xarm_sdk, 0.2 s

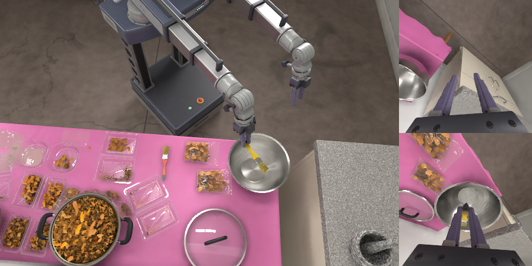R 770 -215 194, 33 -3 -94, 3 100 -2, 15. L 773 96 194, 33 -2 -94, -1 100 -3, 40. Camera 937 -631 1202, -29 27 -92, 65 76 2
right.set_servo_cartesian([770.1, -215.3, 194.4, -179.0, 19.4, 178.6])
right.set_gripper_position(162)
left.set_servo_cartesian([773.1, 95.8, 194.4, -178.3, 19.5, -178.9])
left.set_gripper_position(425)

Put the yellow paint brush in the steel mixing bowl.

right.set_servo_cartesian([780.5, -202.7, 194.1, -179.8, 19.3, 178.0])
right.set_gripper_position(0)
left.set_servo_cartesian([772.9, 95.6, 194.5, -178.3, 19.5, -178.9])
